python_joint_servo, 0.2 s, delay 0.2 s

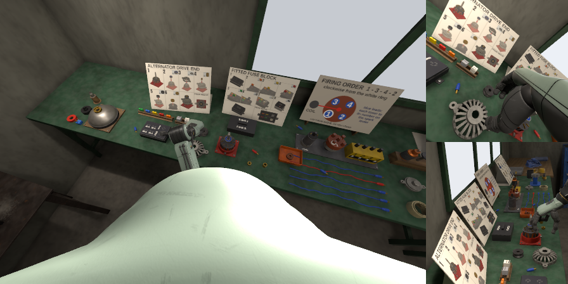R joints -18 3 114 -22 -85 32, 567 91 157, 2 -2 -100, 95 -32 3, 58, tips 20 17 148, 30 95 150, 8 95 150, -13 48 79. Torso joints 715. Camera 96 -1 918, 50 -1 -87, -2 -100 0
arm.servo_j([-0.312, 0.044, 1.991, -0.388, -1.477, 0.561])
arm.gripper.move(0.058)
arm.move_thumb(0.020, 0.017, 0.148)
arm.move_index(0.030, 0.095, 0.150)
arm.move_middle(0.008, 0.095, 0.150)
arm.move_ring(-0.013, 0.048, 0.079)
torso.move(0.715)

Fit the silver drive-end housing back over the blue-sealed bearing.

arm.servo_j([-0.335, 0.003, 1.821, -0.395, -1.280, 0.644])
